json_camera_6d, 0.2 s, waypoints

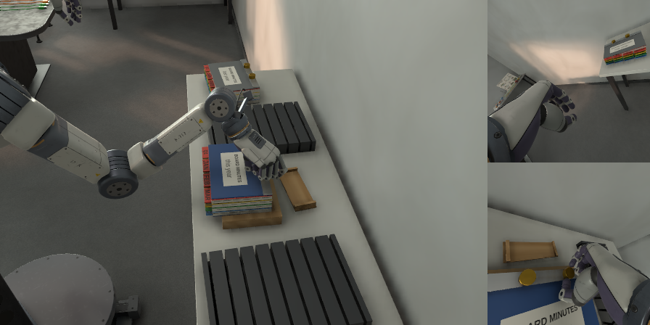R 52 36 1061, 2 77 64, 89 28 -37, 16, tips 17 25 106, 17 69 108, 6 44 74, -10 41 64, -22 39 59. L -548 -459 1347, 11 66 74, -67 60 -44, 10, tips 15 -35 124, 21 -59 126, 4 -60 125, -12 -60 121, -28 -62 109. Base. Camera 818, 0 -76 -65
{"right": {"position": [0.052, 0.036, 1.061], "rotation": [0.460, -0.573, 0.678, 0.888, 0.279, -0.367], "gripper": 0.016, "thumb": [0.017, 0.025, 0.106], "index": [0.017, 0.069, 0.108], "middle": [0.006, 0.044, 0.074], "ring": [-0.010, 0.041, 0.064], "little": [-0.022, 0.039, 0.059]}, "left": {"position": [-0.548, -0.459, 1.347], "rotation": [0.737, 0.445, -0.509, -0.667, 0.603, -0.438], "gripper": 0.010, "thumb": [0.015, -0.035, 0.124], "index": [0.021, -0.059, 0.126], "middle": [0.004, -0.060, 0.125], "ring": [-0.012, -0.060, 0.121], "little": [-0.028, -0.062, 0.109]}, "base": [0.000, 0.000, 0.000]}

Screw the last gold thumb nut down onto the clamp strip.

{"right": {"position": [0.056, 0.035, 1.063], "rotation": [-0.424, -0.592, 0.685, 0.905, -0.299, 0.302], "gripper": 0.017, "thumb": [0.017, 0.025, 0.107], "index": [0.017, 0.069, 0.108], "middle": [0.006, 0.044, 0.074], "ring": [-0.010, 0.040, 0.065], "little": [-0.021, 0.039, 0.059]}, "left": {"position": [-0.547, -0.459, 1.346], "rotation": [0.738, 0.446, -0.507, -0.665, 0.608, -0.433], "gripper": 0.010, "thumb": [0.015, -0.034, 0.124], "index": [0.021, -0.059, 0.126], "middle": [0.004, -0.060, 0.125], "ring": [-0.012, -0.060, 0.121], "little": [-0.028, -0.063, 0.109]}, "base": [0.000, 0.000, 0.000]}
